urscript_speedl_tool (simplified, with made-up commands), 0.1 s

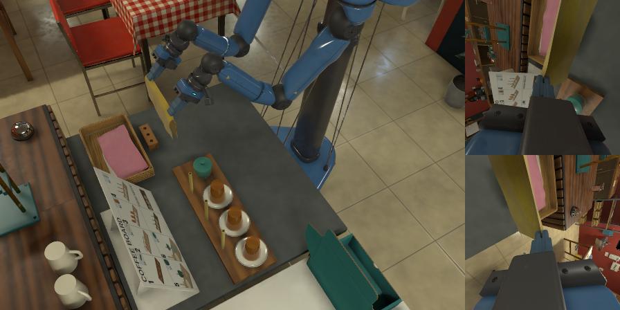R -273 1086 1157, -62 71 -33, -62 -71 -34, 2. L -180 1086 984, -62 71 -33, 62 71 34, 2. Base. Camera 2130, 2 81 59, 100 -3 0

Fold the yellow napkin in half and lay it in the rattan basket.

right: speedl(in_tool([0.006, 0.144, 0.094, -0.24, 0.01, -0.01]), a=5)
right: rq_move(255)
left: speedl(in_tool([-0.003, -0.142, 0.093, 0.18, 0.01, -0.01]), a=5)
left: rq_move(255)
set_base([0.000, 0.000, 0.00])
